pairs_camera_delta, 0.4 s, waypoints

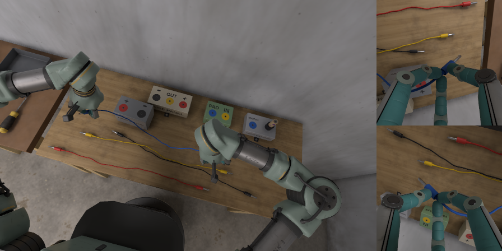R 93 114 724, 13 36 92, -85 -44 29, 10, tips 0 -23 146, 8 1 144, -8 1 144. L -346 -53 708, -32 35 88, -94 1 -34, 10, tips 0 23 147, 7 -1 143, -8 -1 143. Base. Camera 898, 11 -38 -92

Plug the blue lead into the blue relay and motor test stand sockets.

R: position x=+75 y=-59 z=+3 rotation rx=+8.9 ry=-9.2 rz=+12.6 grip=-10 thumb thumb_x=+0 thumb_y=+0 thumb_z=+0 index index_x=-11 index_y=+0 index_z=-5 middle middle_x=+11 middle_y=-1 middle_z=-6 | L: position x=+129 y=-34 z=+16 rotation rx=+2.4 ry=+12.0 rz=-9.3 grip=-4 thumb thumb_x=+0 thumb_y=+0 thumb_z=+0 index index_x=-13 index_y=+1 index_z=-7 middle middle_x=+12 middle_y=+0 middle_z=-6
